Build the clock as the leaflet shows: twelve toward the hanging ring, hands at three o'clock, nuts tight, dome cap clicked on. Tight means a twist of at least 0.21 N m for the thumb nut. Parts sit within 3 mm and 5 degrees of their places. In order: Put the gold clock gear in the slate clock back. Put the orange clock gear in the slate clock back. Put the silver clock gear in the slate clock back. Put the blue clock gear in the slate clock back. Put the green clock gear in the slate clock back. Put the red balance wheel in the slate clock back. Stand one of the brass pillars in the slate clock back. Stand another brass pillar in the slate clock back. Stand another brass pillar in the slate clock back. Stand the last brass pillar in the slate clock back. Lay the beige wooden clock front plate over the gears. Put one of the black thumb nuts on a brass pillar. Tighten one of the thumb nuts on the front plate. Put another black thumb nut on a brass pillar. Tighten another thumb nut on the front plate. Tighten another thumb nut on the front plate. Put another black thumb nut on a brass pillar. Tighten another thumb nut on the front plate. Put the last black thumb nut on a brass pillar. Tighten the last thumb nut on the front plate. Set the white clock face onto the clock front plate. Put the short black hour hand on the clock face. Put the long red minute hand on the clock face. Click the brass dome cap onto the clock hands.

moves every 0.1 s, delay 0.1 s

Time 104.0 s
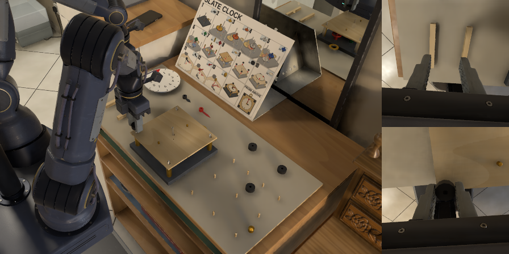C546 R460701446500600500565500424027e458591388 L446694500500600500565500424040e381594483

hold
hold
R499501499
R499503499
R499504499
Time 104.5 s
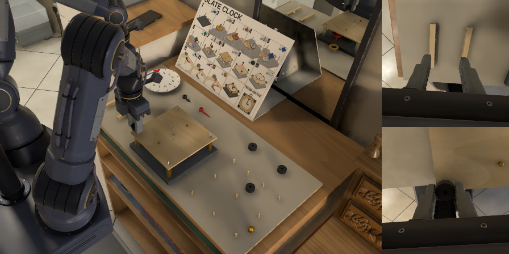C546 R460702446500600500565500424027e458591388 L446694500500600500565500424040e381594483

R499504499e504502503
R499504499
R500505499
hold
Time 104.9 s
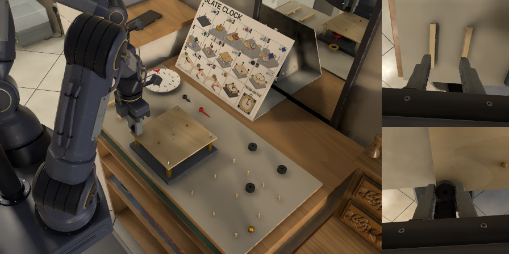C546 R460704446500600500565500424027e459591389 L446694500500600500565500424040e381594483

hold
R499499500
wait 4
R499499500500500500514
R499499500500500500511
hold
hold
hold
